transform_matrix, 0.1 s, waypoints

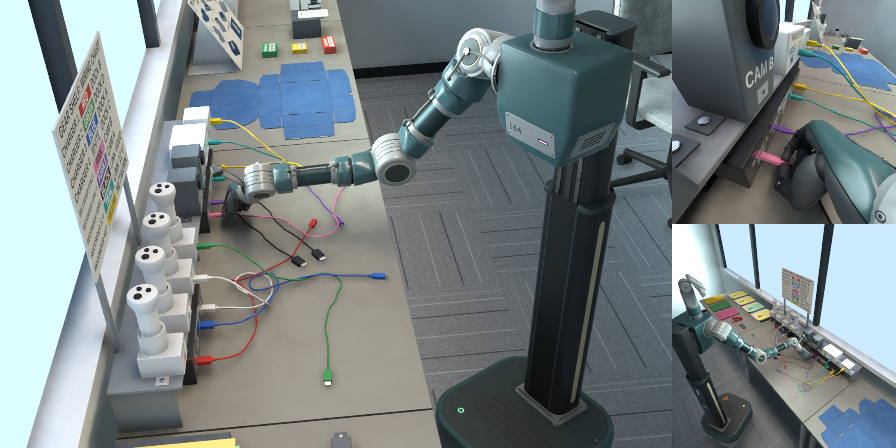R 516 -616 18, 44 -24 -86, -48 -88 0, 0, tips 17 37 106, 19 54 107, 7 44 65, -10 41 58, -21 40 53. Base. Camera 1167 1009 1168, -43 -70 -57, -83 55 -5
matrix: 0.754 -0.484 0.444 0.516 -0.420 -0.875 -0.241 -0.616 0.505 -0.004 -0.863 0.018; gripper: 0.000; thumb: 0.017 0.037 0.106; index: 0.019 0.054 0.107; middle: 0.007 0.044 0.065; ring: -0.010 0.041 0.058; little: -0.021 0.040 0.053
base: 0.000 0.000 0.000

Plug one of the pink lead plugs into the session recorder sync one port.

matrix: 0.757 -0.476 0.447 0.515 -0.409 -0.879 -0.244 -0.617 0.510 0.002 -0.860 0.019; thumb: 0.017 0.032 0.106; index: 0.018 0.061 0.107; middle: 0.007 0.044 0.070; ring: -0.010 0.040 0.062; little: -0.021 0.040 0.056
base: 0.001 -0.001 0.004
